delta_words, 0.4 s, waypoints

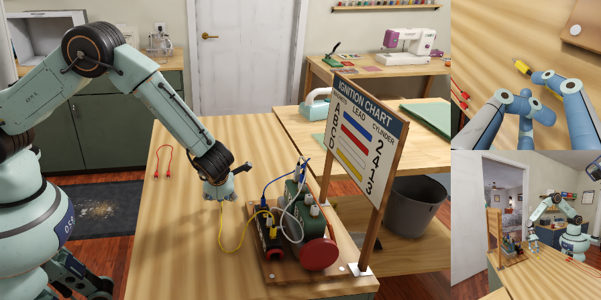R -16 606 795, 6 82 57, -7 57 -82, 26, tips 0 28 103, 15 8 147, -15 8 146. Base. Camera 1514, 0 50 87, 100 1 0

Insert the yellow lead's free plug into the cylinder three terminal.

R right 3 down 28 away 33 ccw 2 tipleft 1 open 1t500500500i500500500m499500500 B500500500
